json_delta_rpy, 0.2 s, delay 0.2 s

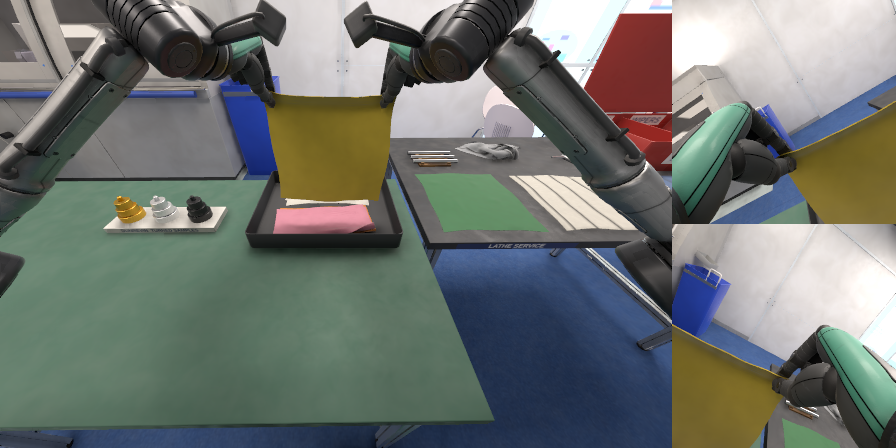R 651 -93 299, 57 12 -81, 82 -3 57, 0, tips 16 42 124, 16 53 126, 6 45 63, -10 43 56, -22 42 51. L 655 118 303, 57 -15 -81, -82 2 -58, 0, tips 14 -39 125, 17 -51 125, 6 -45 62, -10 -43 56, -22 -42 51. Base. Head 0 28. Camera 191 -2 396, 75 0 -66, 0 -100 0

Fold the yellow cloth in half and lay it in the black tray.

{}
